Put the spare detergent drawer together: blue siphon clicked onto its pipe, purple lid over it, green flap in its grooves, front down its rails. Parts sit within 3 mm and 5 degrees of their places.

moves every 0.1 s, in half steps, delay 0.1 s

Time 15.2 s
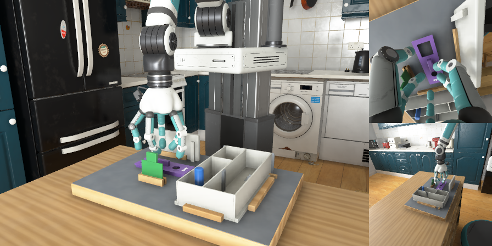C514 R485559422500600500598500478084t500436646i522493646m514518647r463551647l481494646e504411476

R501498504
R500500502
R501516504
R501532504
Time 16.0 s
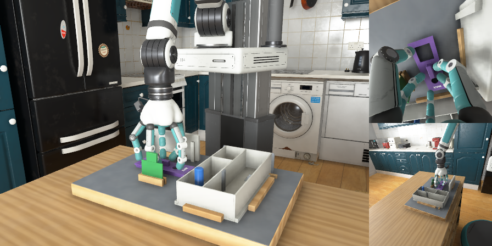C514 R485566422500600500598500478084t500436646i522493646m514518647r463551647l481494646e503416471

hold
hold
Ri490503500m494492500l510503499
hold
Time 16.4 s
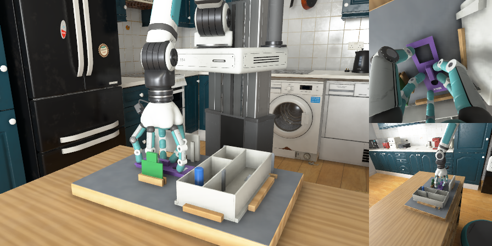C514 R485567422500600500598500478084t500436646i522493646m514518647r463551647l481494646e503416471

Rl508503500
hold
Ri494502499m496496499l506502500
Ri492502498m495494498l508503498
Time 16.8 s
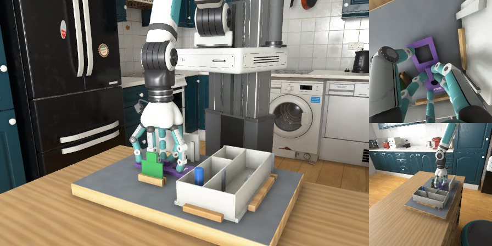C514 R485567422500600500598500478079t500436646i514495647m509512647r463551647l487496648e503416471

Ri490503497m493492497l511503496
Ri489503496m493491495l513504494
Ri488503494m492491493l515504491
Ri490502493m493492493l513504492
hold
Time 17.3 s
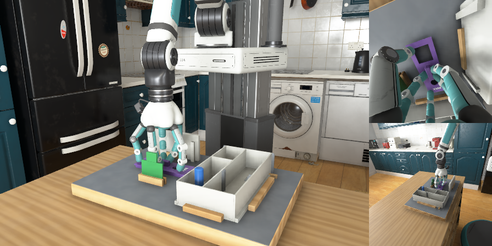C514 R485567422500600500598500478077t500436646i512496648m508510648r463551647l488496649e503416471

hold
R501476504
R500450502500502500500
R503430497500508500500
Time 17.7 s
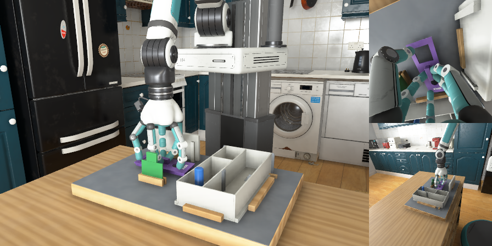C514 R485566422500600500598500478077t500436646i512496647m507510647r463551647l487496649e503415472

R510424489500518502500
R521432476500534502500
R529446466502550501500
R534468461502558501500
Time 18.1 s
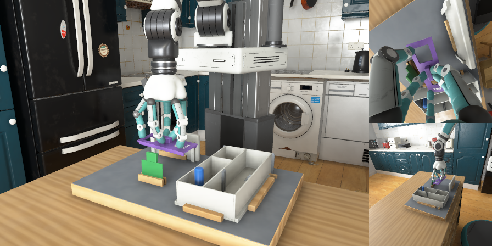C514 R488549419499600500592501460077t500436646i511496647m507510647r463551647l487496649e508407479

R535486459501562504500
R537496458499564504500
R537498458499564504500
R535498459499562502500
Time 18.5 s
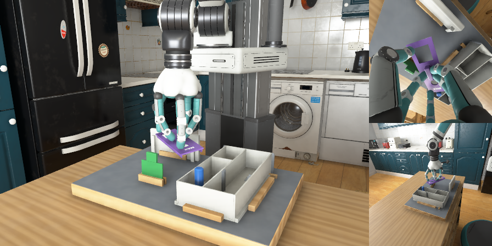C514 R496547409497600502564503423077t500436646i511496647m507510647r463551647l487496649e512408476

R536498461499562502500
R536498461499562504500
R537498458497562505500
R535498459497562505500
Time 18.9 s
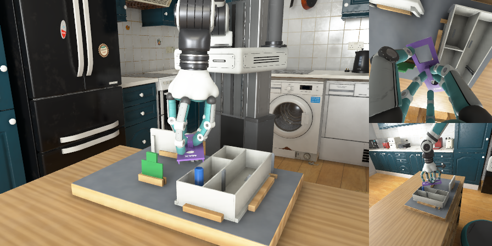C514 R503547400495600503522504403077t500436646i511496647m507510647r463551647l487496649e516413471

R534500461497560503500
R528504471497548503500
R520506481499534502500
R510504491
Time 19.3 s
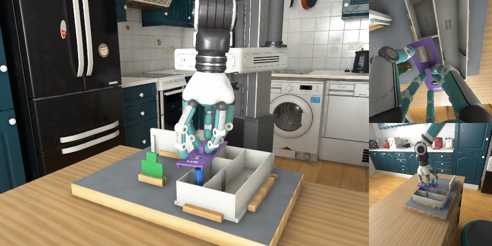C514 R510548391494600504483503402077t500436646i511496647m507510647r463551647l487496649e520417466

R502500500498504500500
hold
hold
R504500499501502504500
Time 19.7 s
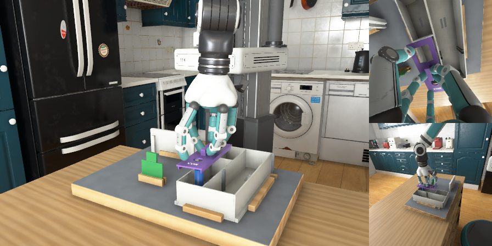C514 R511548391493600504478502402077t500436646i511496647m507510647r463551647l487496649e521419465

R506504499502502510500
R504512501
R501518504
R499520504
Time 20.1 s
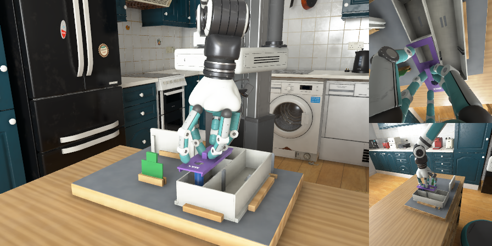C514 R511551390489599505477503403077t500436646i511496647m507510647r463551647l487496649e522420464

R499520502
R500520502
R500518502
hold
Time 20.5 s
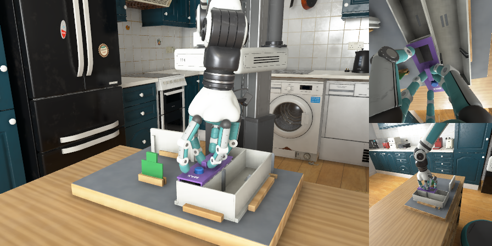C514 R511555390489599505477503403077t500436646i511496647m507510647r463551647l487496649e522423462

hold
R501498504
hold
hold
hold
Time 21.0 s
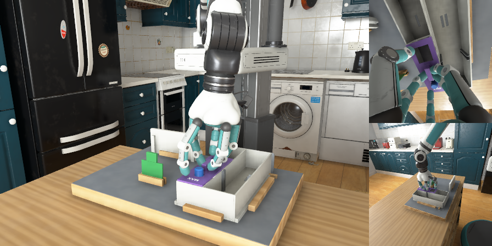C514 R511556390489599505477503403077t500436646i511496647m507510647r463551647l487496649e522424461

Ri510497500m506509500l490497500
hold
Ri510497500m506509500l490497500
Ri510497499m507509499l492497500
Ri510497499m508510500l498499500
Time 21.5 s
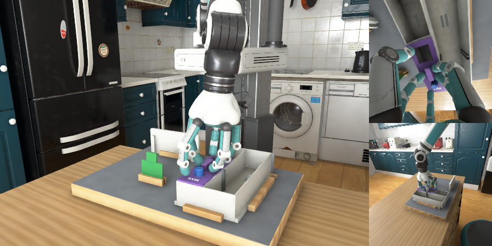C514 R511556390489599505477503403082t500436646i518494646m511516646r463551647l480494648e522424461

Ri509497501m504506501l501500500
Ri504499501m501502501l502501499
Ri500500502m500500502
Ri499500503m500499503
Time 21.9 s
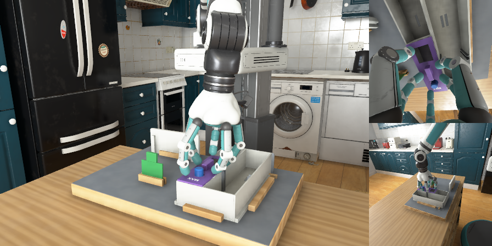C514 R511556390489599505477502403088t500436646i528491646m517524646r463551647l477492648e522424461

Ri498500503
Rm500499502
Ri499501501m501499500
R499500504502502501500i501501499m502500499
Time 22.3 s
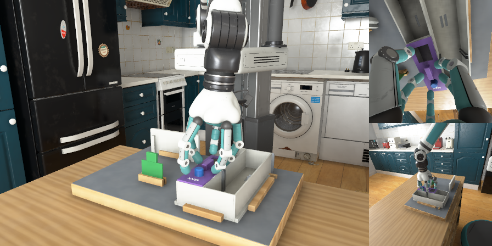C514 R511556390489599505478502403087t500436646i526491648m516523648r463551647l478493647e522423462

R497480505502504501500
R493460506498510500500i504499497m500502498
R479460513494530499500i502499499m500501499l499500500
R464476521494550499500
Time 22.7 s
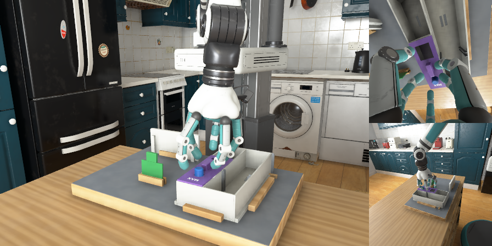C514 R511552390489599505474503404088t500436646i526492646m517522647r463551647l478493647e522421463

R456488523494560499500i500500501l499500499
R456496521493562498500
R456498521493562498500
R456498523494562499500
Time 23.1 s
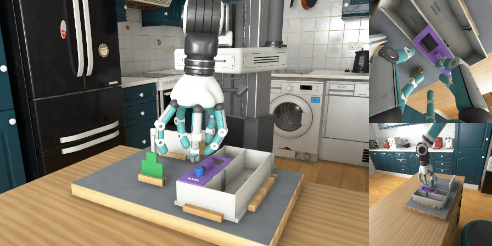C514 R502549394493600504437499422088t500436646i528491647m517523646r463551647l477493647e517417467

R459498524494562499500
R458498522493562498500
R456496523495562497500
R456496523495562497500
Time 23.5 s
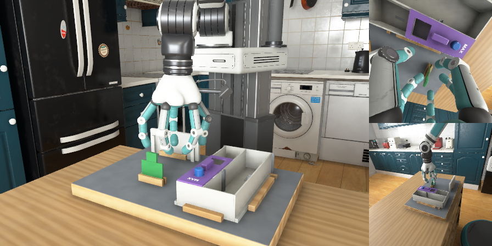C514 R494549398495600503411497454088t500436646i527491647m517523646r463551647l477493646e512415469

R456498523495562497500
R458500522497560497500
R465498519497550497500
R475498514498536499500
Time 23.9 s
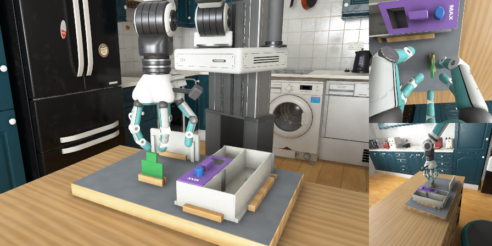C514 R484549403499600501400499505088t500436646i527491647m517523646r463551647l477493646e506414472

R488496509500520500500
R497498505
R500498502
hold
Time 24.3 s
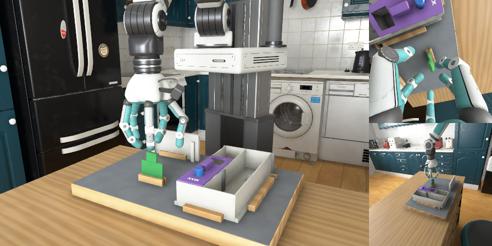C514 R480549405500600500403500523088t500436646i527491647m517523646r463551647l477493646e504414473

R500500502
R499514502
R499530502500498500500
R500536502
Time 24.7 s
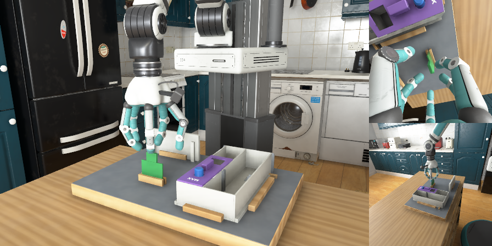C514 R480551404500600500403500522088t500436646i527491647m517523646r463551647l477493646e504415472

R500530502
R501516504
hold
hold
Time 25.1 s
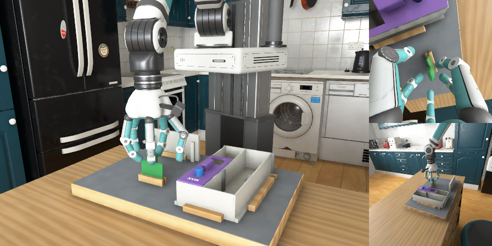C514 R480557404500600501402500522088t500436646i527491647m517523646r463551647l477493646e503419469

R500498502
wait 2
Ri490503501m493491501l510503500
hold
Ri490503500m493491500l510503500
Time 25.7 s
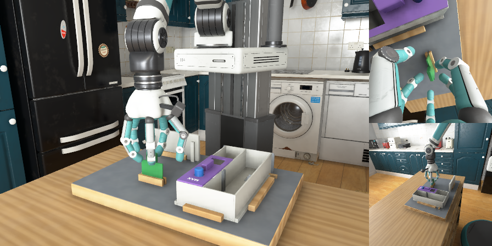C514 R480557404500600500402500522087t500436646i526492647m516521647r463551647l479493647e503419469

Ri489503499m493491499l510503499
Ri491503499m495493499l507502500
hold
Ri495502499m497495499l504501499
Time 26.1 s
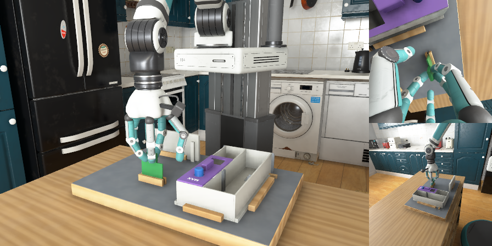C514 R480557404500600500402500522078t500436646i513496648m508511648r463551647l490497647e503419469

Ri493502497m495493497l507502497
Ri490503496m494492496l509503495
Ri489504494m494491494l511504493
Ri489504493m494491493l514505491
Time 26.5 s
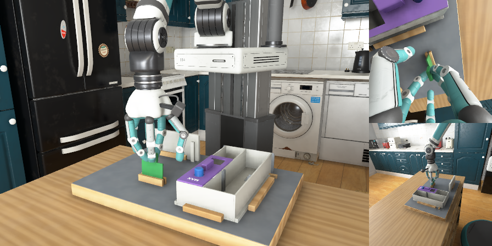C514 R480557404500600500402500522076t500436646i511496648m506509648r463551647l489496648e503419469

Ri489505492m494491492l515505490
R499494502
R499476502
R500454502
